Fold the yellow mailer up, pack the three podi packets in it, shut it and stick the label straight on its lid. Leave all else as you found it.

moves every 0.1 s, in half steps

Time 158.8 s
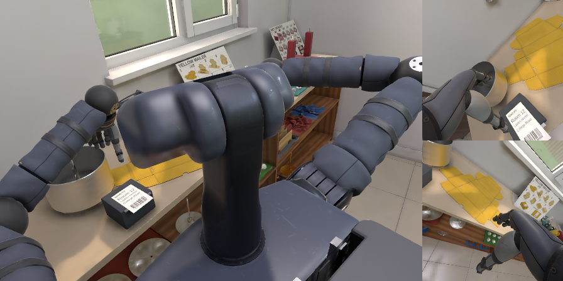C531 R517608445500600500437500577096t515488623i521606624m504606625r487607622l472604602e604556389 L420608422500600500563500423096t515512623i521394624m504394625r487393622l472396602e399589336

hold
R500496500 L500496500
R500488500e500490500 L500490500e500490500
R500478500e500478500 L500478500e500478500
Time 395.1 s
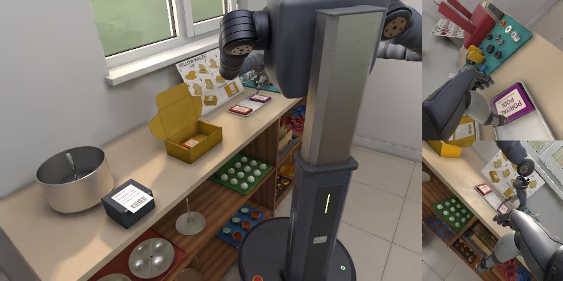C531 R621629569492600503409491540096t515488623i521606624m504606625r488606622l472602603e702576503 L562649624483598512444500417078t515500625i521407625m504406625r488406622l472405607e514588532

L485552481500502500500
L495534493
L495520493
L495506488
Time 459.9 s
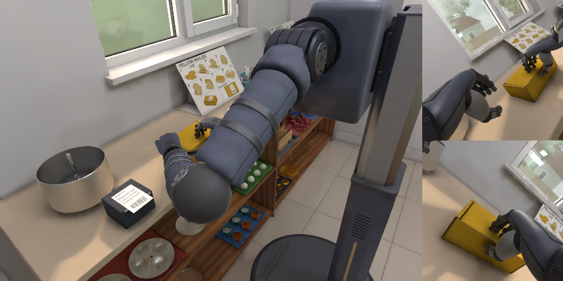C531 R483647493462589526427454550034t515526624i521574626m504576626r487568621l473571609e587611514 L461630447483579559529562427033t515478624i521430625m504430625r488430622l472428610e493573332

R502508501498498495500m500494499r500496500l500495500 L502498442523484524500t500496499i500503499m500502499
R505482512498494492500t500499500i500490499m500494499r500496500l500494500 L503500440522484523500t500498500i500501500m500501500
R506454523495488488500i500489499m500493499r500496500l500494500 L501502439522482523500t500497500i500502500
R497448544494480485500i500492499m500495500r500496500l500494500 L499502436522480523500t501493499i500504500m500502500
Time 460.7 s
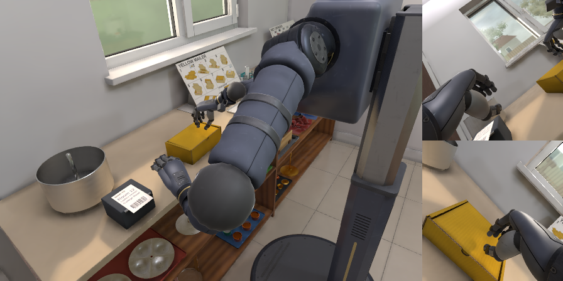C531 R481637506475596513410472534020t515526624i521558626m504565625r487559621l472557610e586597533 L458629420446549568523587456028t515475625i521431625m504431626r488430622l472428610e501569324

R483480561494470478500i500494500m500495500r500496500 L476526405509468496500
R483482561494472478500i500495500m500495500r500496500 L473530408508466493500
R481482560493472480500m500495500r500495500 L469538415506468494500
R481484560492472477500m500495500 L464550449503478495500
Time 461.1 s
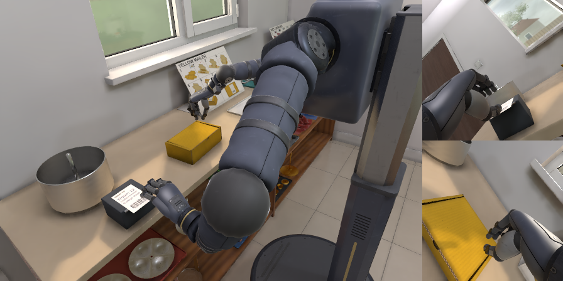C531 R477633519489599505402488513014t515526624i521552626m504559625r487554621l473553610e582583543 L452635400432546557534589469030t515476625i521431625m504431625r488430622l472428610e506570322

R483484557493472480500m500495500 L466556484502488496500e516552518
R489488533495482488500m500495500 L478538499
R497496510t500505500i500499500m501500500 L493514501
Rt500510498i500497498m500500499 L503502499498498499500
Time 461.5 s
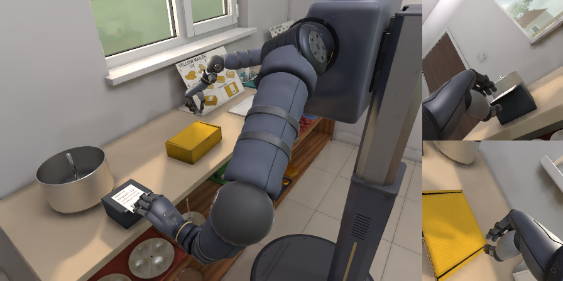C531 R475630528500600500400500498010t515526624i521551626m504553625r487551621l473553610e577576545 L446644395429547553538588473030t515476625i521431625m504431625r488430622l472428610e508577324

Rt500506500i500499500m500498500
Rt500507500
hold
Rt500505500
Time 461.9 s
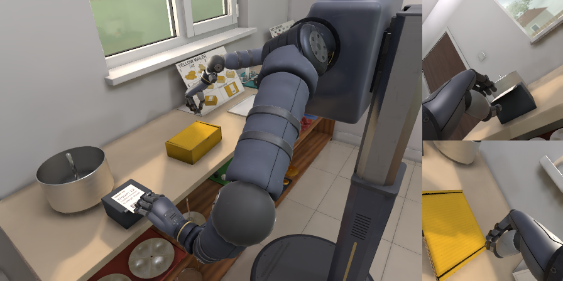C531 R475630528500600500400500498001t515534624i521548625m504551625r487551621l473553610e577576545 L447644395429547552538588472030t515476625i521431625m504431625r488430622l472428610e508577324

Rt500505500
R503498499t500505500
R503498499t500505500
Rt500502500m500499500
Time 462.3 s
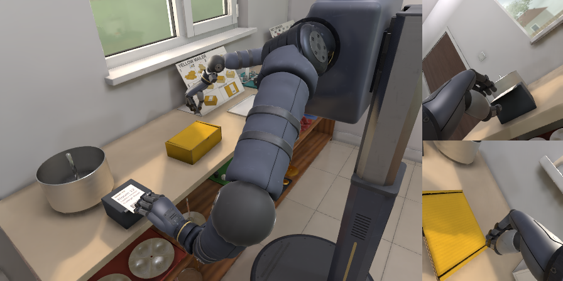C531 R475630528500600500400500498000t515539625i521550626m504551625r487551621l473553610e578576545 L447644395429547552538588472030t515476625i521431625m504431625r488430622l472428610e508577324

Rt500505498i500498499m500498499
Ri500498499
hold
Rt501505498
Rt501506499 L492504507500502500500
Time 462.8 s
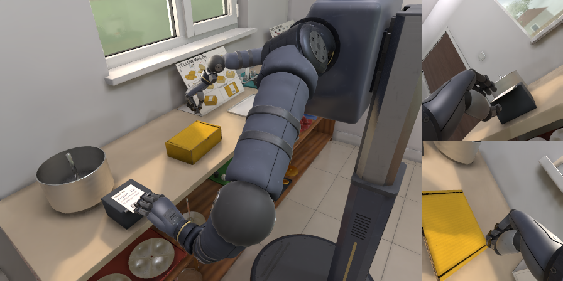C531 R475630528500600500400500498000t515539624i521548625m504549624r487551621l473553610e578576545 L447644395429547552538588472030t515476625i521431625m504431625r488430622l472428610e508577324

L478508515500508500500
L467508523500508500500
R500500500t501504498 L462504527
Ri500501500m500501500 L472502523
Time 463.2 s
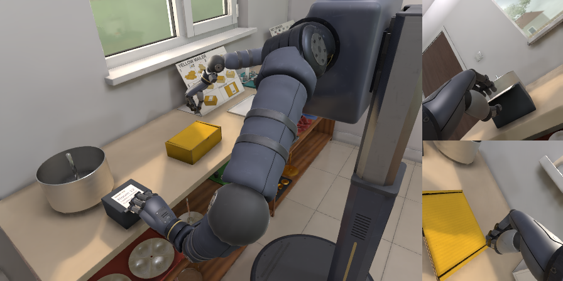C531 R475630528500600500400500498000t515539625i521548625m504549624r487551621l473553610e578576545 L440645400431547555537588471030t515476625i521431625m504431625r488430622l472428610e506581327

Rt500504498 L487500511
Rt500505499m500500501
hold
Rt501505499m500499500
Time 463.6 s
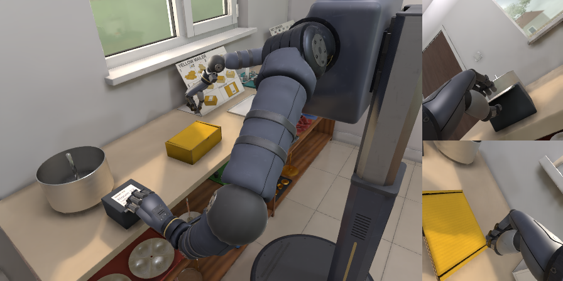C531 R475630528500600500400500498000t514539624i521548625m504550625r487551621l473553610e578576545 L439645402431547555537588471030t515476625i521431625m504431625r488430622l472428610e506582328

hold
Rt501504498
L503498499
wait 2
Lt500498500r500502500l500501500
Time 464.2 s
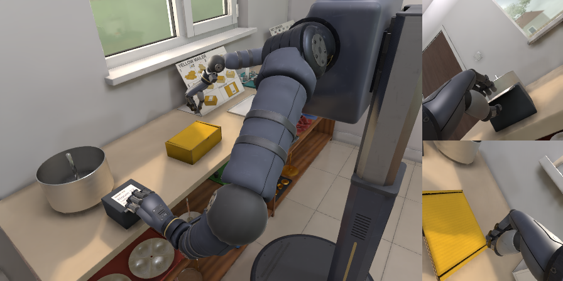C531 R475630528500600500400500498000t514539624i521548625m504549625r487551621l473553610e578576545 L439645401431547555537588471030t515476625i521431625m504431625r488430622l472428610e506582328

Lt500494500i500504500m500505500r500506500l500505500
hold
Lt500495500i500504500r500506500l500506500
Ri501501500 Lt500495500i500504500m500505500r500506500l500506500
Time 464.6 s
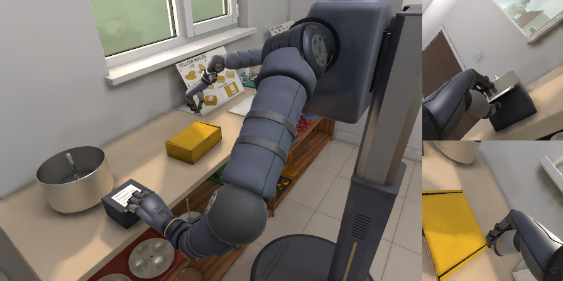C531 R475630528500600500400500498000t514539624i521548625m504549625r487551621l473553610e578576545 L439645401431547555537588471019t515470625i521435625m504436625r488437622l472434610e506582328

Lt500495500i500504500m500505500r500506500l500506500
Lt500495500i500504500r500506500l500506500
Lt500495500i500505500m500505500r500506500l500506500
Lt500495500i500505500m500505500r500506500l500506500
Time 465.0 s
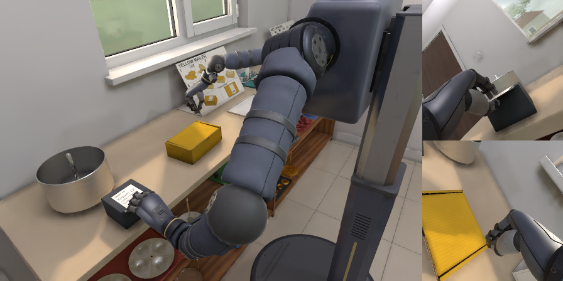C531 R475630528500600500400500498000t514539624i522548625m504549625r487551621l473553610e578576545 L439645401431547555537588471008t515464625i521440625m504442625r487444622l472442610e506582328

Lt500495500i500505500m500505500r500506500l500506500
Lt500495500i500505500m500505500
Lt500495500i500505500m500505500r500501499
Lt500496499i500505500m500500499
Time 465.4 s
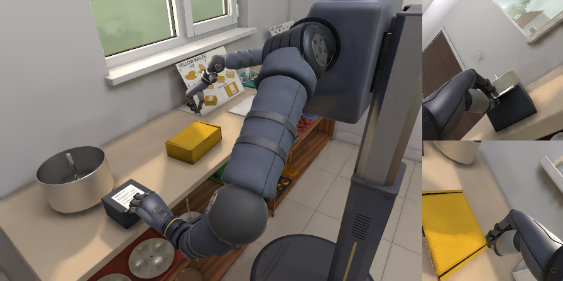C531 R475630528500600500400500498000t514539624i522548625m504549625r487551621l473553610e578576545 L439645401431547555537588471002t515462626i521445626m504445626r487447622l472447610e506581328

Lt500494498i500501499m500502499r500503499l500502499
Lt501490496i499503498m500503498r500501500
Lt501488496i499504498
Lr501502499l500501500
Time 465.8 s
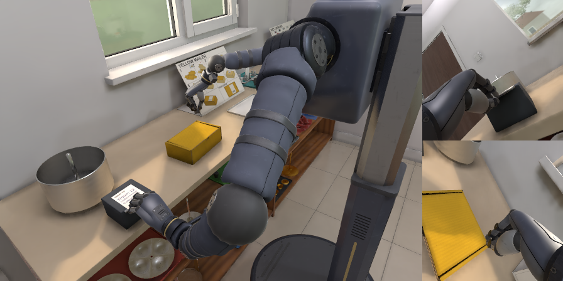C531 R475630528500600500400500498000t514539624i522548625m504549625r487551621l473553610e578576545 L439645401431547555537588471000t515459624i521445625m503445626r487447622l472449609e506581328

Lt501491497i500505498m501504498
R500500500i500502500
hold
hold
hold
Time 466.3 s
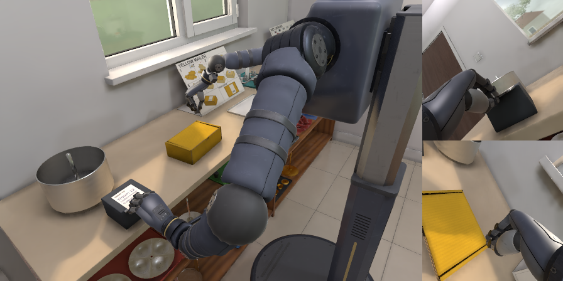C531 R475630528500600500400500498000t514539624i521548625m504549625r487551621l473553610e578576545 L439645401431547555536588471000t515459624i521445625m504445625r488447622l472449609e506581328

L500494500
L500484500
L497476501
Rt500504499 L496472503
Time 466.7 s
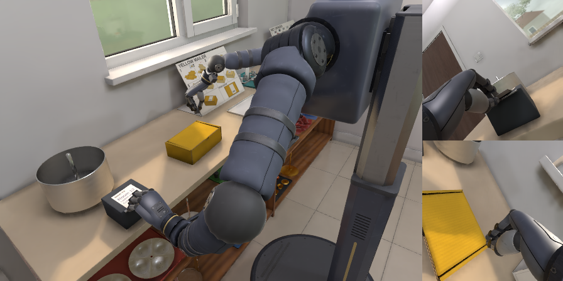C531 R475630528500600500400500498000t514539624i521548625m504549625r487551621l473553610e578576545 L439642401431547555537588471000t515458624i521446625m504446625r488448622l472449609e505579326

L495468504
L494464506
L495452504
L498440508
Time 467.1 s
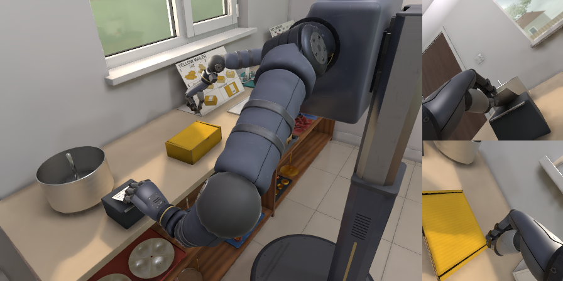C531 R475630528500600500400500498000t514539624i521548625m504549625r487551621l473553610e578576545 L438635402431547555537588471000t515458624i521446625m504446625r488449621l472449609e502572324

L508442527
L519452549
L528472570
L536490585e517554514
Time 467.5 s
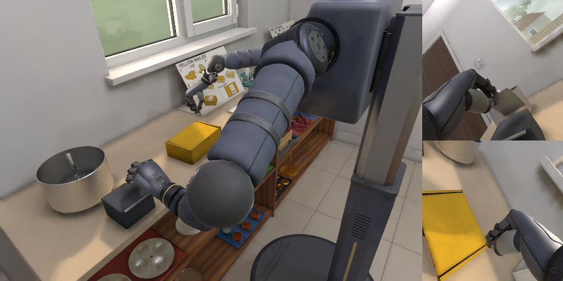C531 R475630528500600500400500498000t514539624i521548625m504549625r487551621l473553610e578576545 L440624410431547555537588471000t515458624i521446625m504446625r488449621l472449609e501568324

L539498592e522572523
L539500592500498500500e527578530
L539500592
L539498592
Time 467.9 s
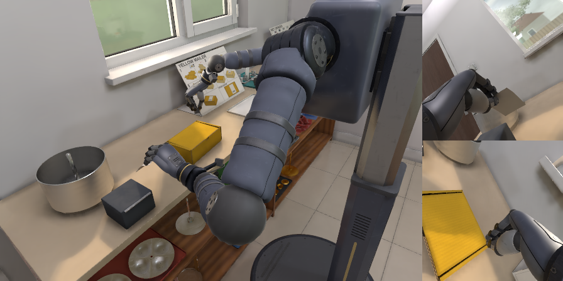C531 R475630528500600500400500498000t514539624i521548625m504549625r487551621l473553610e578576545 L449623433430547554537588471000t515458624i521446625m504446625r488449621l472449609e507585330

L539500592
L539500592
L539500592502500501500
L539500592e521564570
